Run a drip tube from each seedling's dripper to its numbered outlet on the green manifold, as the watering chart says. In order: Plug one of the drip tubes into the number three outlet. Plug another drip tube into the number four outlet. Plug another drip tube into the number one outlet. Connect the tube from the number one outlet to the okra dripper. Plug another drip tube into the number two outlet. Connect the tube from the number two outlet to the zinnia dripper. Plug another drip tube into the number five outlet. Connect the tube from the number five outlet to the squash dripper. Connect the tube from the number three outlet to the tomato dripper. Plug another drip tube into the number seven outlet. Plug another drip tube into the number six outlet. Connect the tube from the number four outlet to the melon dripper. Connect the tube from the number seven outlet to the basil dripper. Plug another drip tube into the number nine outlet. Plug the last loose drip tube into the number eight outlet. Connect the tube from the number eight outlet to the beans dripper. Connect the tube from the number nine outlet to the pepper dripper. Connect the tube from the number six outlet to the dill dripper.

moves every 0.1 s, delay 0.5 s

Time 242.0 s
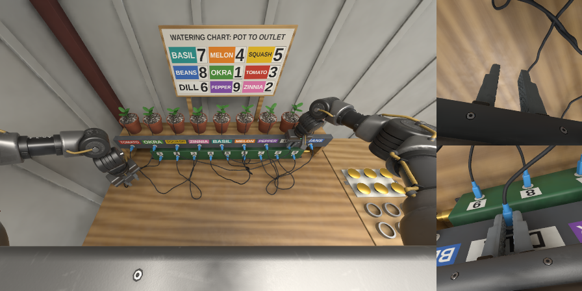C553 R599664372500599516400501499012e620577307 L398668321492599506563500577027e360566290 E500552

R500497493 L500500500
R500493486
R502488475500499500500e522491484
R505486464500497500500
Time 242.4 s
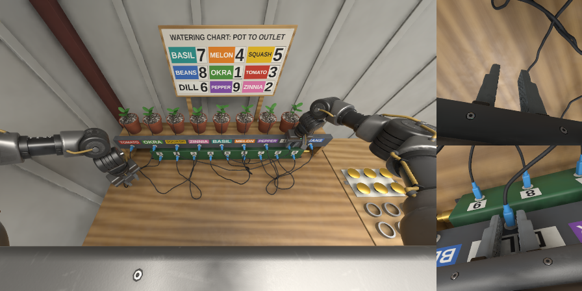C553 R599664372500599516400500499027e620577308 L399668321492599507563500577027e360566291 E500552

R512491453499493500500
R519500445498488500500
R525509445497484500500
R528515449497483500500
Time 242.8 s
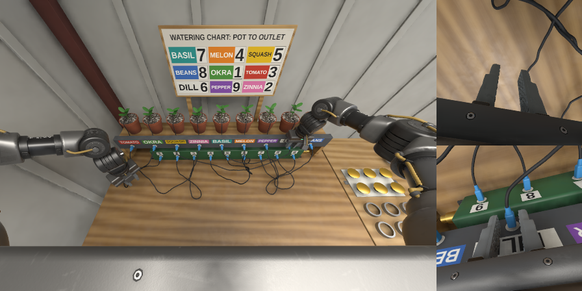C553 R598662369500599517400500499027e623576305 L399669321492599506563500577027e360566290 E500552

R528518452497482500500
R526517456497483500500
R520513466498487499500
R513509477499492499500
